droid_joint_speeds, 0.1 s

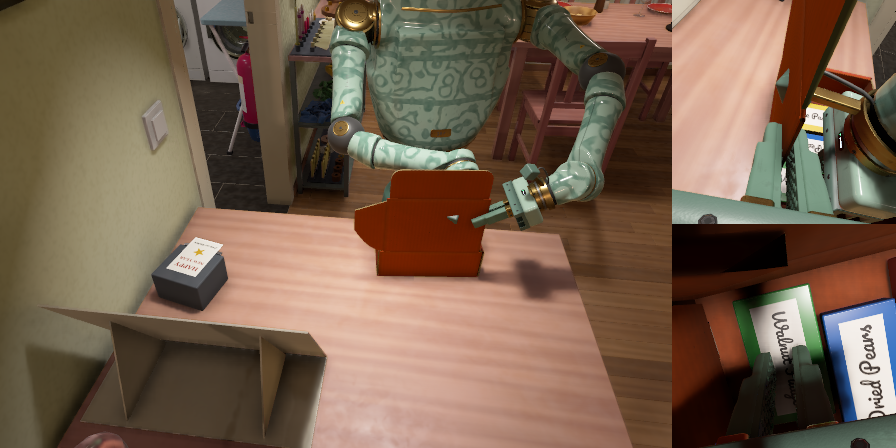R joints 57 13 -69 81 75 -107 100, 509 -55 32, 18 -2 -98, -12 -99 0, 14. L joints 93 11 -124 50 -14 64 58, 573 -29 172, -12 -86 -50, -99 14 0, 6. Torso joints 352. Base. Camera 1371 -395 826, -78 6 -63, 8 100 -1

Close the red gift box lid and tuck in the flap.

[-0.03, 0.10, 0.01, 0.11, 0.01, -0.01, 0.01, 0.87, 0.01, 0.00, 0.00, 0.02, 0.00, -0.02, 0.01, 0.99, 0.000, 0.000, 0.000, 0.00]
